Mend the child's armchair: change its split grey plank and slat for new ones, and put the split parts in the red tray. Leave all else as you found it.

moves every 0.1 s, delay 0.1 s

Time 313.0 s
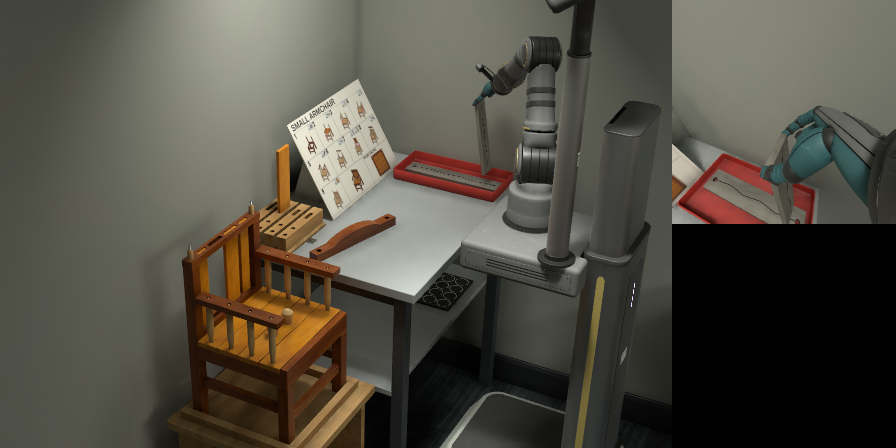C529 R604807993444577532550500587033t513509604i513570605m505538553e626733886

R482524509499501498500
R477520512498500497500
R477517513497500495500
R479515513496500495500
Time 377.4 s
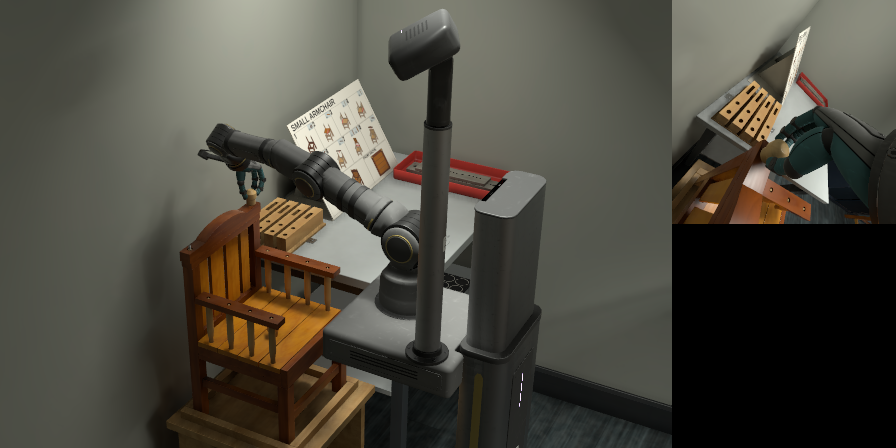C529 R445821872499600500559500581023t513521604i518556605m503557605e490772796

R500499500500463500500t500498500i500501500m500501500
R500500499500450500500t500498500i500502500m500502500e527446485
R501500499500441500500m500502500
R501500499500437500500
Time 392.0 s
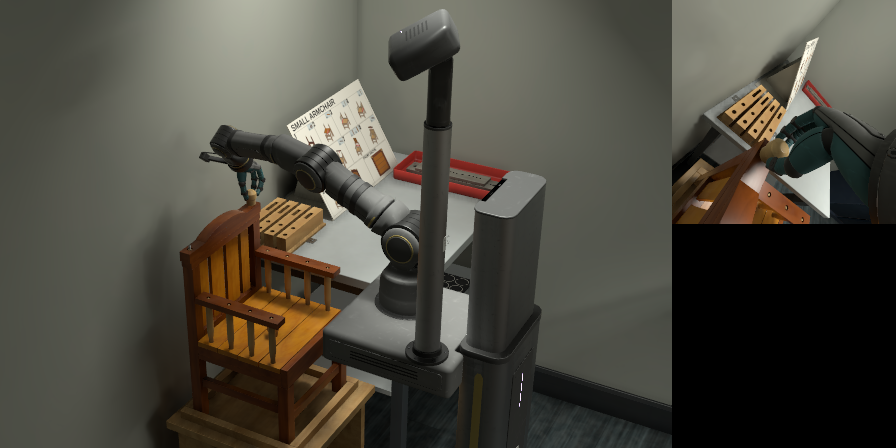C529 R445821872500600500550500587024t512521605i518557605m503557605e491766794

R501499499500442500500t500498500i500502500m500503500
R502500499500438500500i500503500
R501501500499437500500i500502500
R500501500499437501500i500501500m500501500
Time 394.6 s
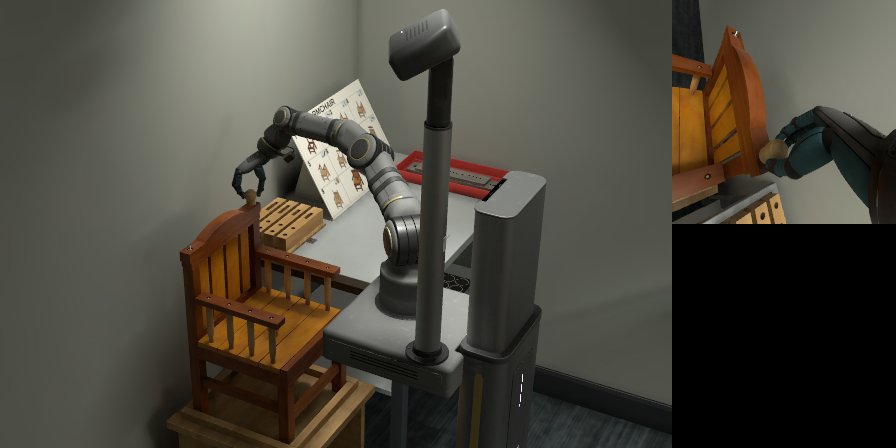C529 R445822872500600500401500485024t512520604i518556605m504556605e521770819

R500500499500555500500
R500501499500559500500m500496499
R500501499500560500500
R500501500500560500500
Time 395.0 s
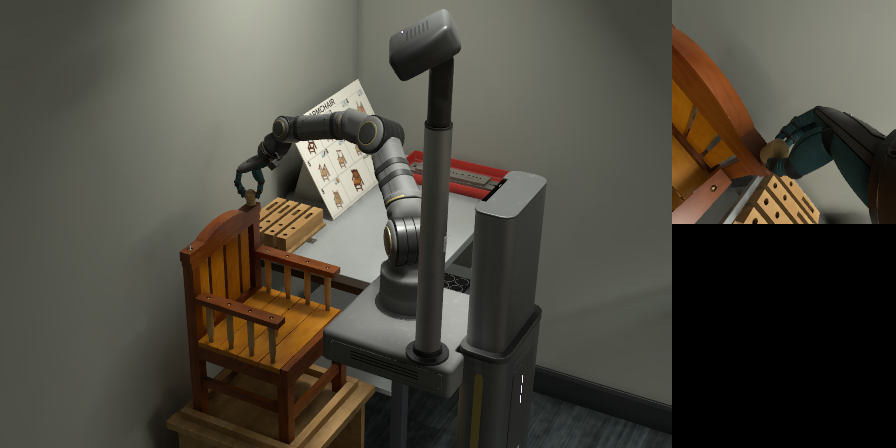C529 R445822872501600500409501542023t511521604i518556605m503556605e524754811

R500501500500560500500
R500500500501561500500
R500499500501561499500
R500499500501561499500
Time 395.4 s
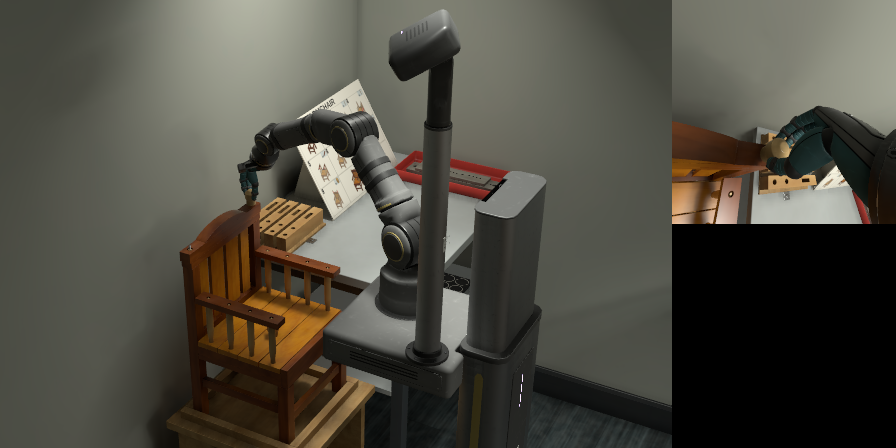C529 R446822872499600498461501592023t512521604i518557605m503556605e508748795

R499499500501561498500
R499499500501559499500
R499499500501544499500
hold
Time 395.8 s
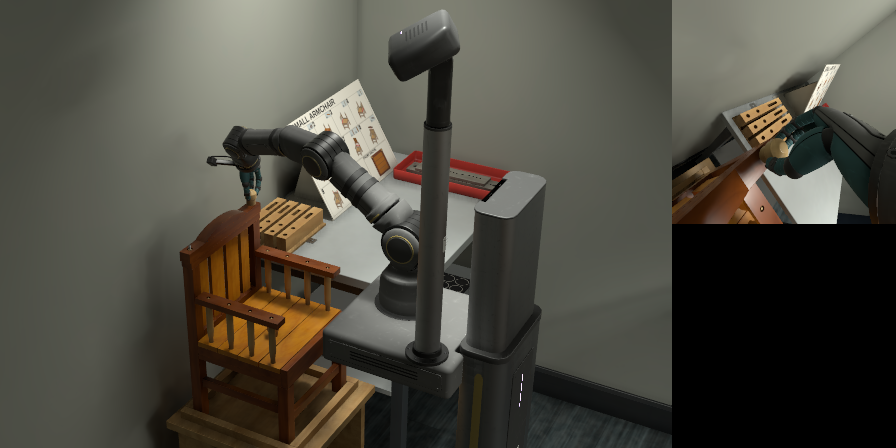C529 R446822872499600499534501594023t512520604i518556605m503556605e493760791

hold
hold
hold
R500500499500498500500t502507499i499495499m500497499
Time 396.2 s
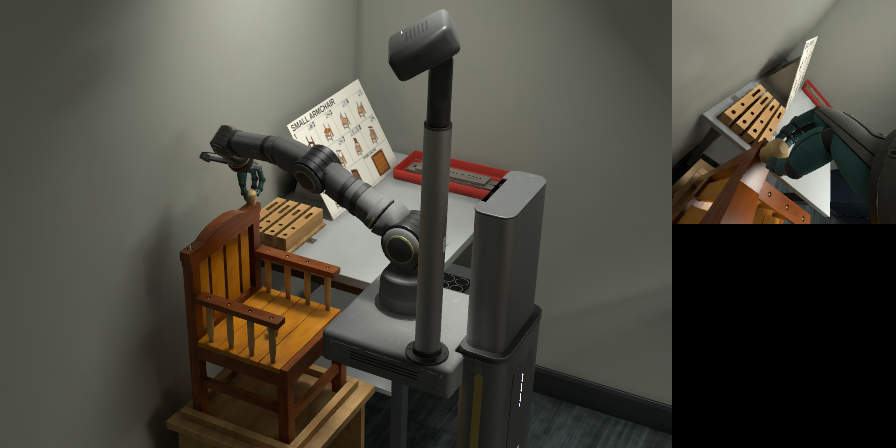C529 R445822872499600500552500585023t512521604i518557605m503556606e491767794

R500500500500493500500t500501500i500499500m500499500
R500499500500476500500t500499500i500501500m500501500
R500500500500456500500t500499500i500502500m500502500
R500500499500442500500t500498500i500502500m500503500
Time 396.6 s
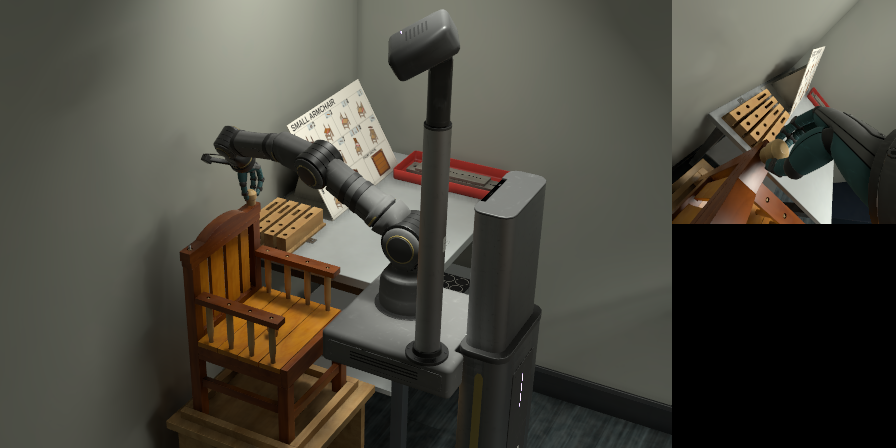C529 R445822872500600500537500593026t512519604i518558605m503557606e492763792

R501500499500437500500i500502500
R500500499499437500500
R500500500499437500500t500500499
R500500500500437501500e558500547
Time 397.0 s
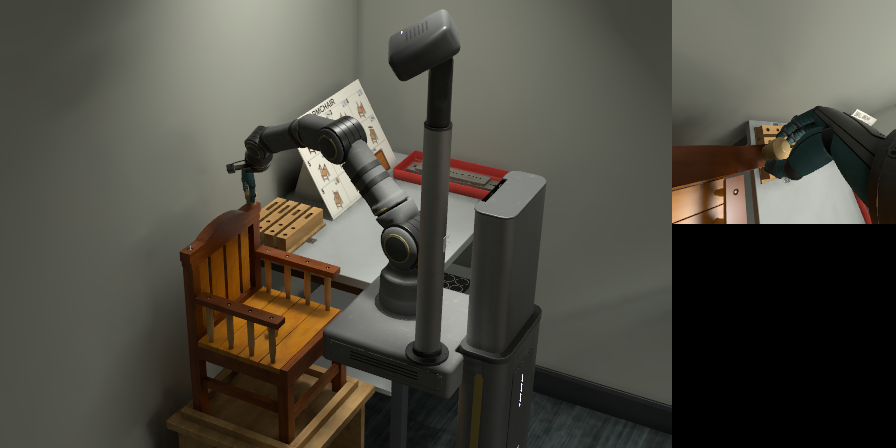C529 R445822871501600499463501593030t512517604i518560605m503559606e504749792

R500498501500437501500
R500496502500437502500
R500495502499437502500t500500501
R501497503499442502500m500501500
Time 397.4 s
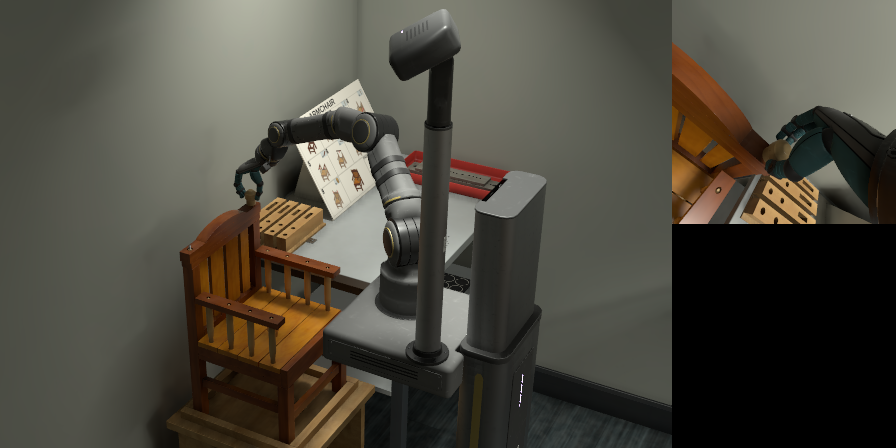C529 R445822871502600501409502541030t512518604i518560605m503560606e522752808

R501498503499447502500
R501500502498458501500
R502501500498473501500
Rt500502500
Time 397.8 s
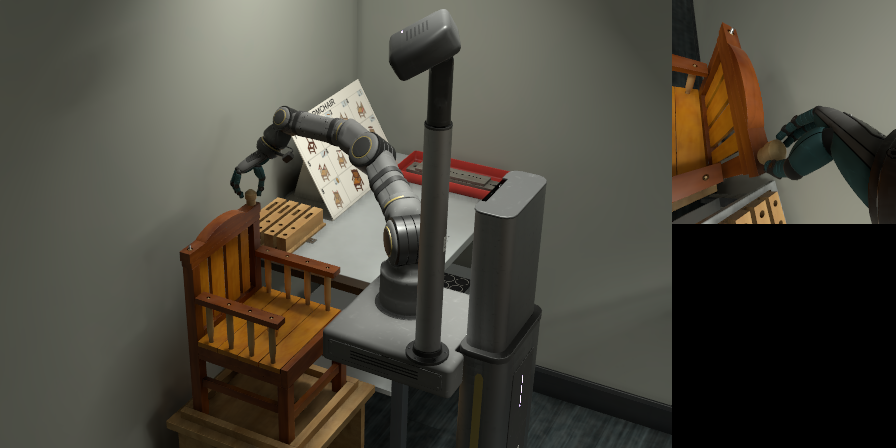C529 R445821872500600501402500482031t512517605i518560605m503561606e521770819

hold
hold
R500500500
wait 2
R500500500500501500500t501505500i499496500m500494499
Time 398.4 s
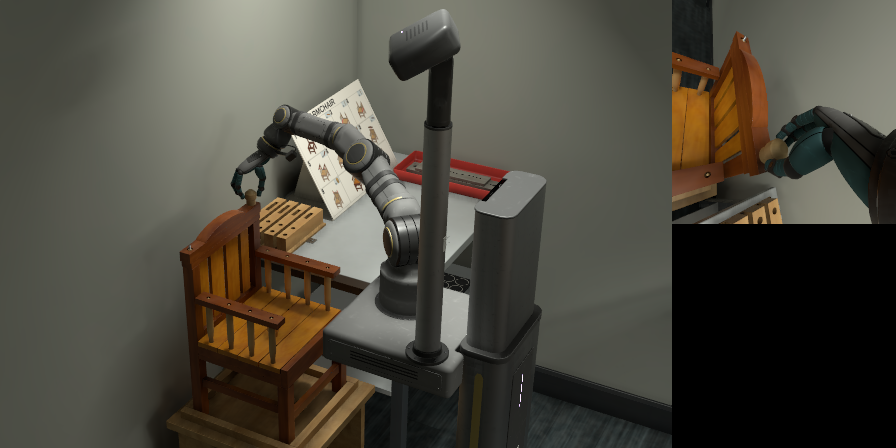C529 R445822872500600500403500476030t512518605i518560605m503561606e518775819

R500500500500502500500t501506500i499495500
R500500500500504500500t500501500i500495500m500494500
R500500500500506500500i500500499
R500500500500509500500t501507498i500497499m501499499
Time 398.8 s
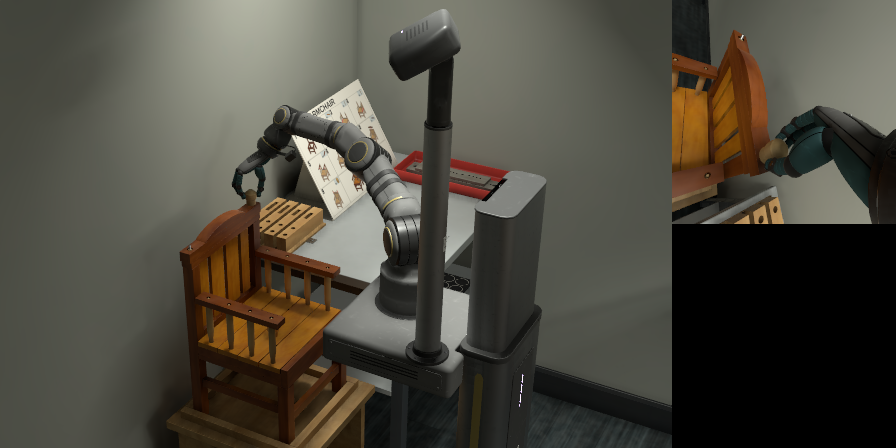C529 R445822872500600500402500479025t512519605i518557606m503556606e519774819

R500500500500514500500t502513497i499495498m501498498
R500499500500529500500t502513497i499493499
R499499499500544500500m500497499
R500500499500556499500i500494499
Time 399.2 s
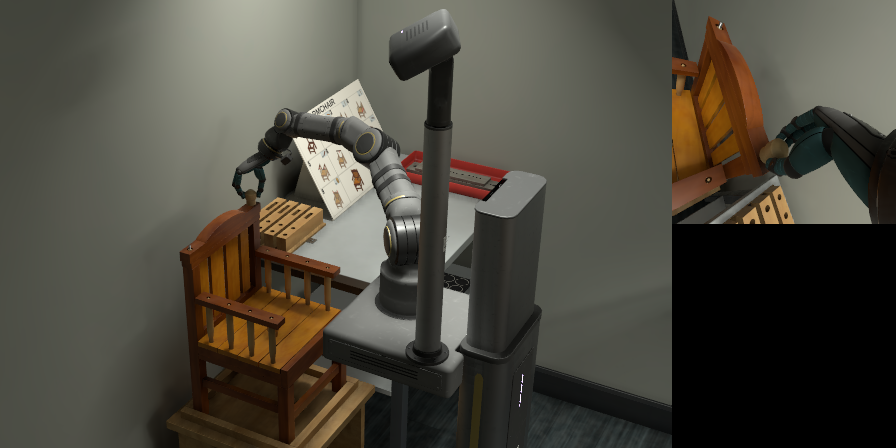C529 R445822872500600500400500503024t512520605i518557605m504556605e523767818

R500501499500559499500t502513497i500493498m500496499
R500501499500560500500t503513497
R500501500501560500500
R500500500501561500500
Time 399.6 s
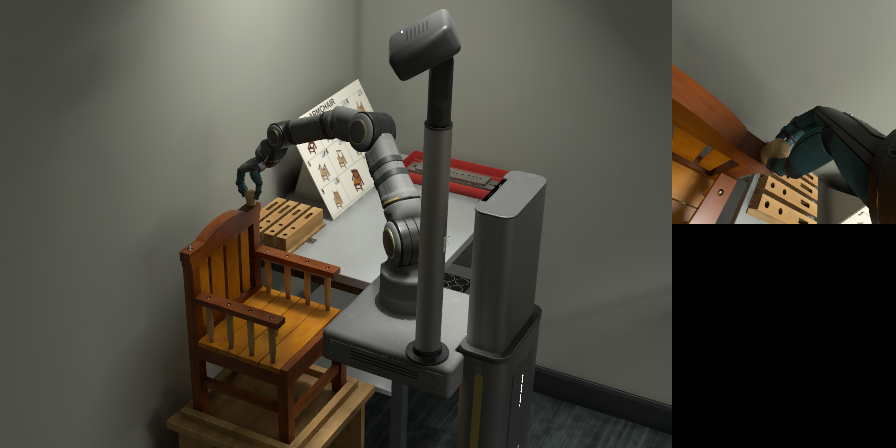C529 R445822872500600499426501568023t511521604i518557605m504557605e520750806

R500499500501561499500
R500499500501561499500
R499499500501561499500
R499499500501561499500
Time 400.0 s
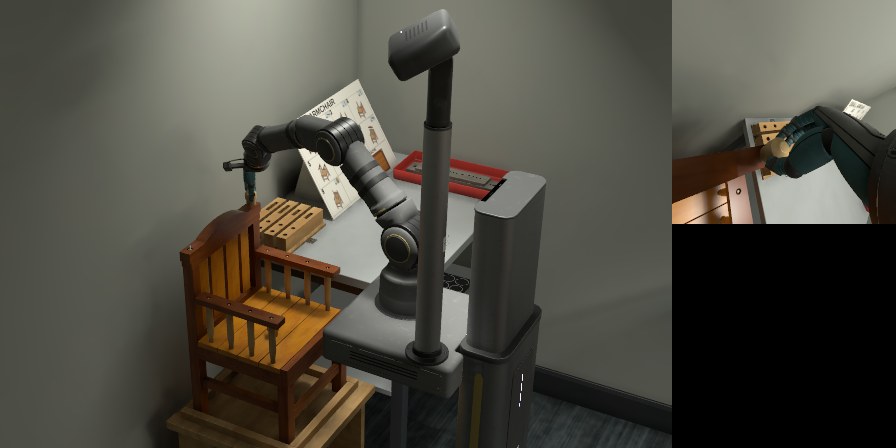C529 R446822872499600499492501600023t513521604i518557605m504556605e503749792

R499499500501557499500
R499499500501540499500
hold
hold
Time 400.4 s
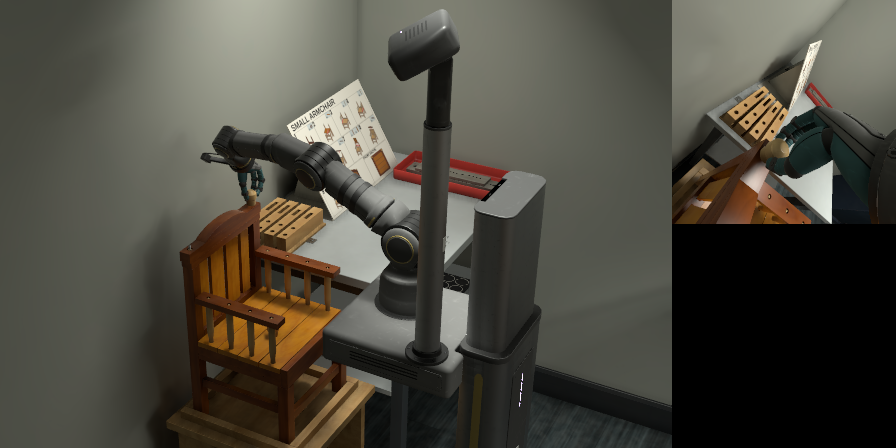C529 R445822872499600500551500586023t512521604i518557605m504556605e491765792

hold
hold
R500499499500498499500t502507499i500496499m500498499
R500499500500493500500t500499500i500499500m500499500
R500499500500475500500i500501500m500501500
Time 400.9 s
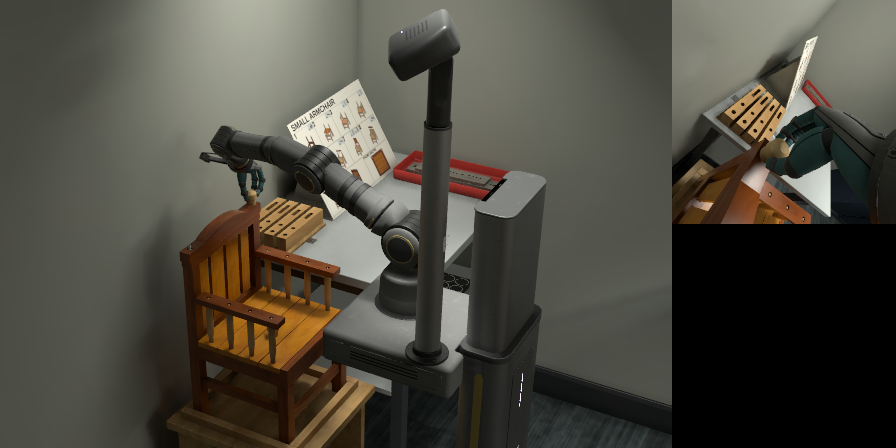C529 R445822872500600500552500586024t512521604i518557605m504556605e490767793

R500499500499456500500t500498500i500502500m500502500e524454489
R501500499499442500500t500498500i500503500m500503500
R501500499499438500500
R500501499500437501500
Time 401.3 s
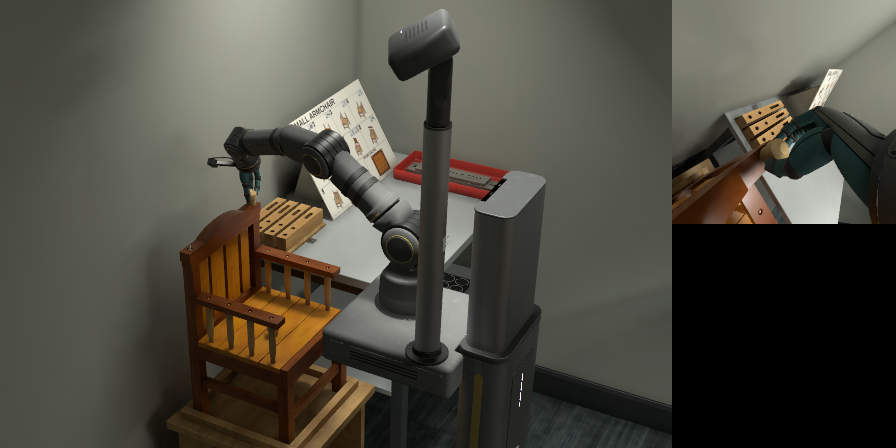C529 R445822872500600499511501599028t512518605i518559605m503558606e497754790

R500500500500437501500m500502500
R500500500500437501500
R500498501500437501500t501500500
R500497502500437501500
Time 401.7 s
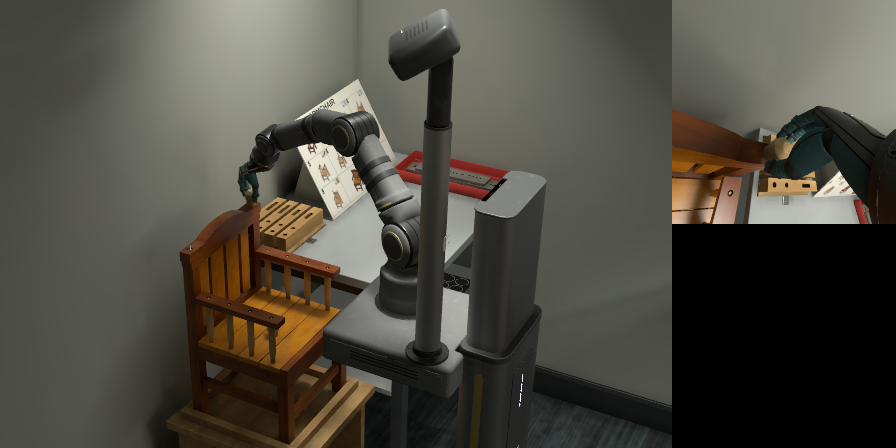C529 R445823871501600499439501579031t512517605i518561605m503561606e513747799

R501496503500437502500
R501497503499442502500t500501500
R501498502499447502500
R501500501498458501500
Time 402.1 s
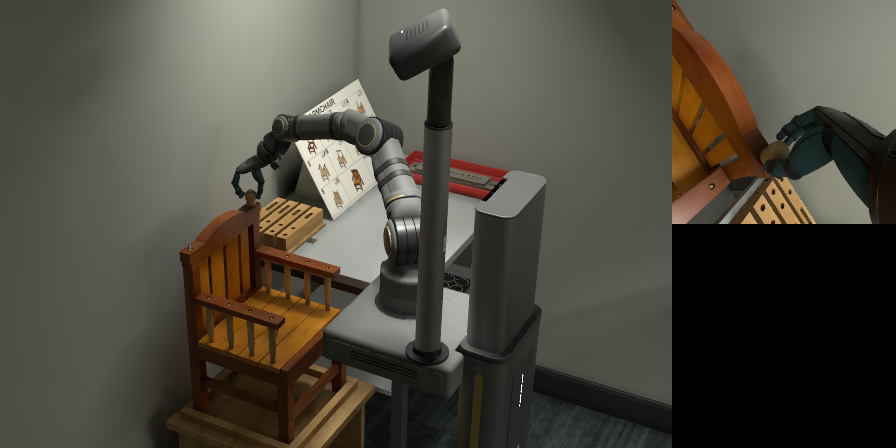C529 R445822872501600501401501515031t513517605i518561605m503561606e525760815

R502501500499473501500
hold
R502500500499497500500
R501500500
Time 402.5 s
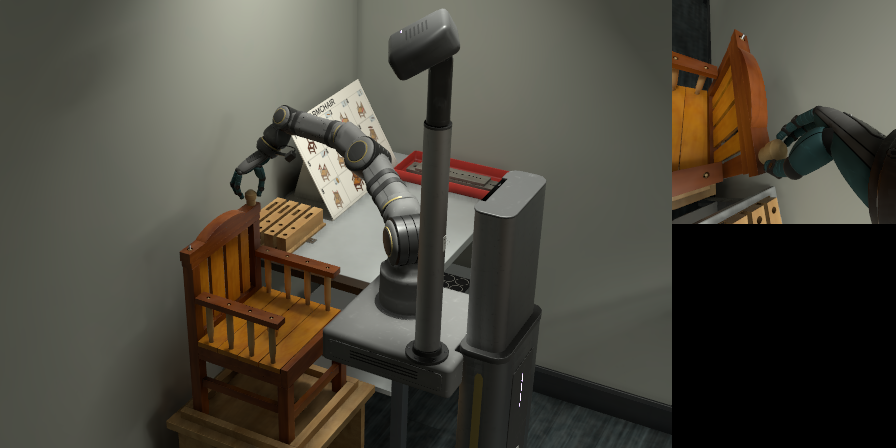C529 R445822872499600501403500477031t512517605i518561605m503561606e519773819

hold
hold
R500500500500501500500t500505500i500496500m500495500
R500500500500502500500t500506500i500495500m500494500
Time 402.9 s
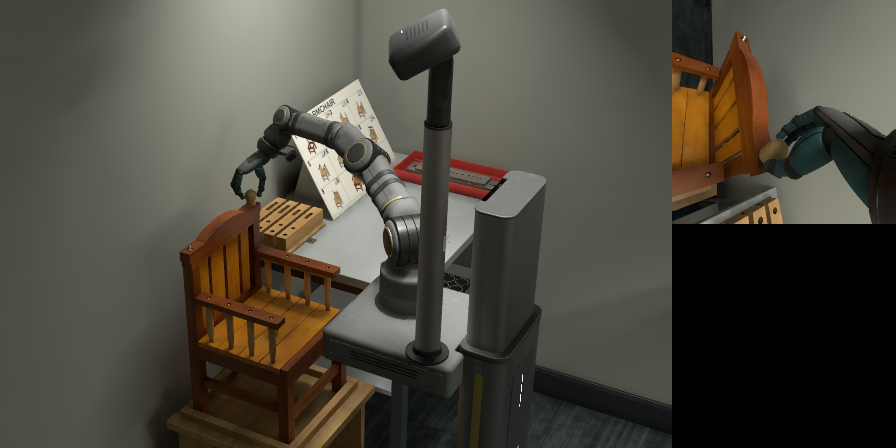C529 R445822872500600500403500476031t512518605i518561605m503561606e518774819

R500500500500504500500t500503500m500494500
R500500500500506500500t500500499i499500500m500494500
R500500500500509500500t501505499i499498499m500499499
R500500500500514500500t501510498i499495499m500498499
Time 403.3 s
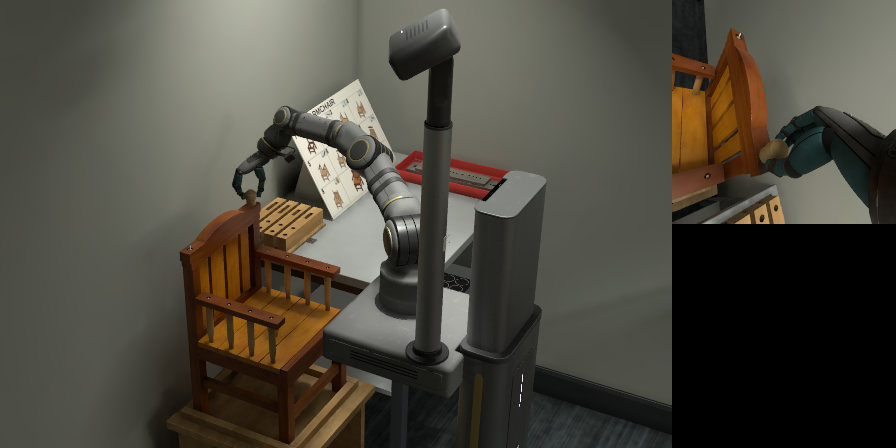C529 R445822872500600500402500482026t512518605i518558605m503556606e520772819

R500499500500529499500t502512498i500494499
R500499500500545499500t502511498
R500500499500556500500m500497499
R500501499500559500500t502512498
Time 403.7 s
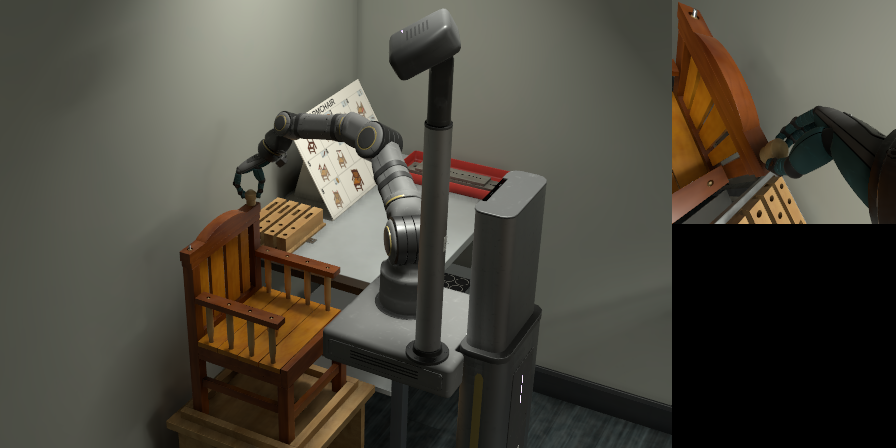C529 R445822872501600500402501520024t512520605i518557605m503556606e525762816

R500501499500560500500t502513497i500493498m500496498
R500501499500560500500t503513497
R500500500501561500500i499492498
R500499500501561500500e449506462
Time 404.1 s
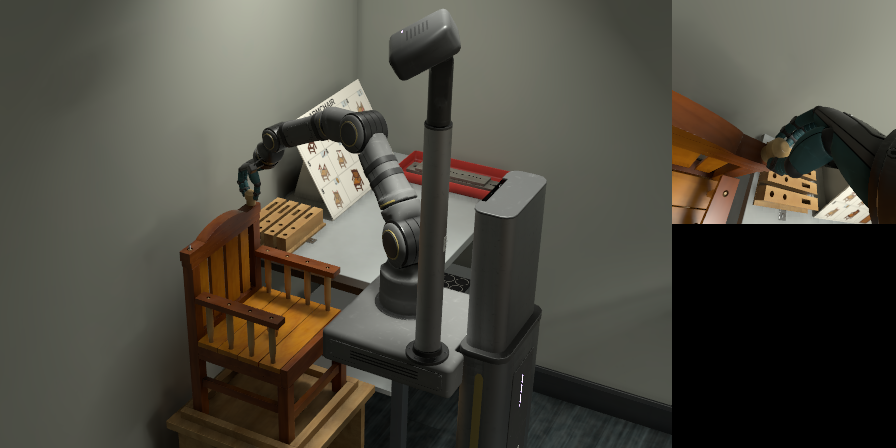C529 R445822872500600499441501580023t511522604i519557605m503557605e516748801

R499499501501561499500
R499499501501561499500
R499499501501560498500
R499499500501557498500
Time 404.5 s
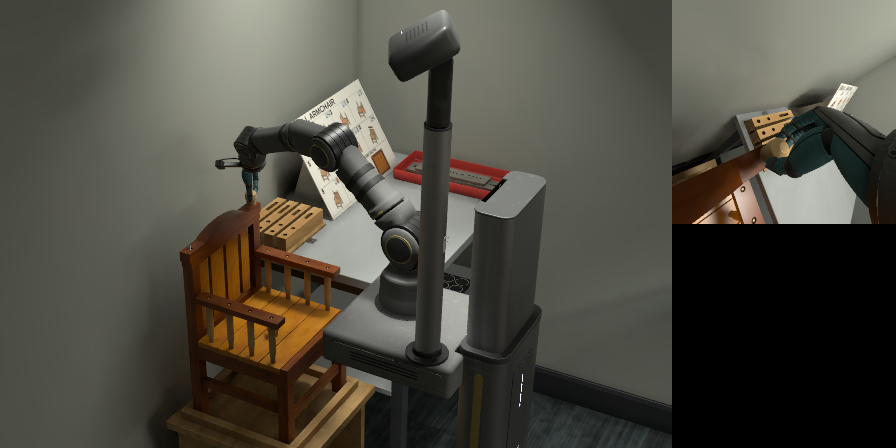C529 R445822872499600499511501599023t512521605i518557605m503556605e499752791

R499499499501540498500
R500499499501521499500
hold
hold
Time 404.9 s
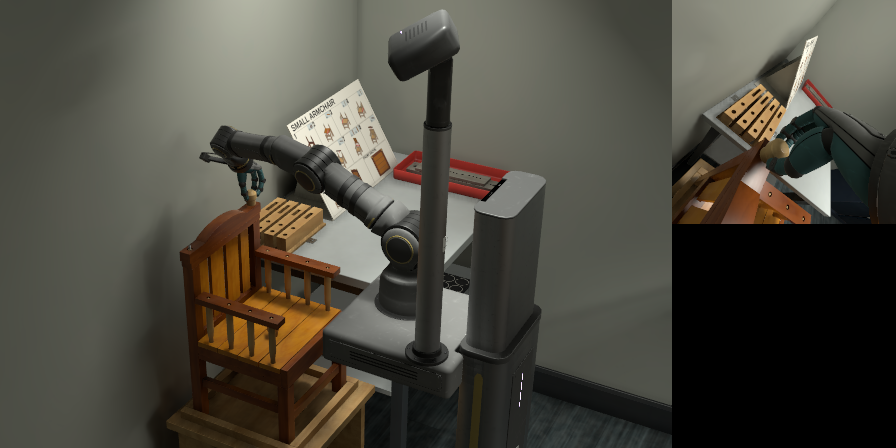C529 R445822872499600500553500585023t511521605i518557605m503556605e491767794

hold
R500499499500498500500t502507499i500496499m500498500
R500499500500493500500t500501500i500499500m500499500
R500499500500475500500t500499500i500501500m500501500
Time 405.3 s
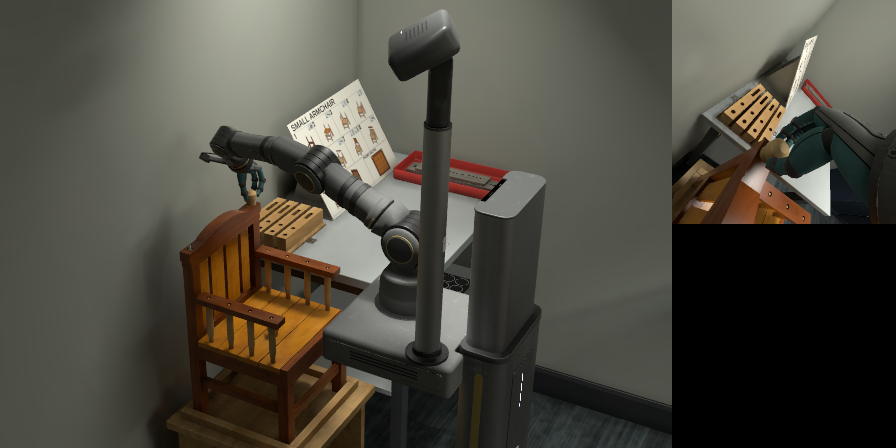C529 R445822872500600500552500585024t512520605i518557605m503556605e490767794

R500499500500456500500t500498500i500501500m500502500
R500500499499442500500t500498500i500502500m500503500
R501500499499437500500t500498500i500503500m500503500
R501500499500436500500
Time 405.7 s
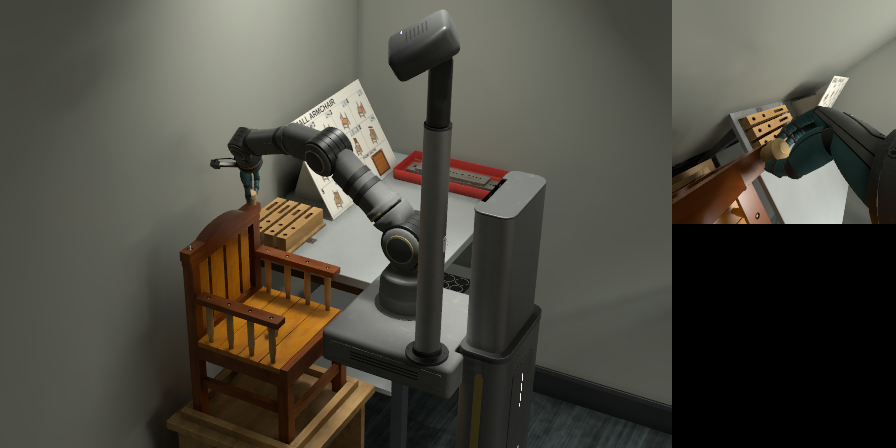C529 R445822872500600499502501600029t512518605i518559606m503559606e496755790

R501500500500437501500
R500500500500437501500
R499499501500437501500
R499497502500436501500
